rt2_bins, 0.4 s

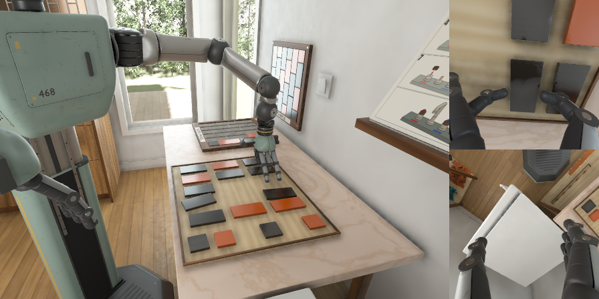R 469 -290 290, 0 0 -100, 0 100 0, 126, tips 0 -75 145, 23 74 147, 0 74 147, -23 74 147. L 479 461 23, 0 0 -100, -70 71 0, 50, tips 0 34 130, 23 -102 129, 0 -33 132, -23 -103 129. Base. Camera 782 -355 520, -45 78 -44, 87 50 0

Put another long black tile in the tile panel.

0 128 128 128 128 128 128 0 128 128 128 128 128 128 128 128 128 128 128 128 128 128 121 128 128 128 147 128 128 128 128 128 128 128 128 128 128 128 128 128 128 128
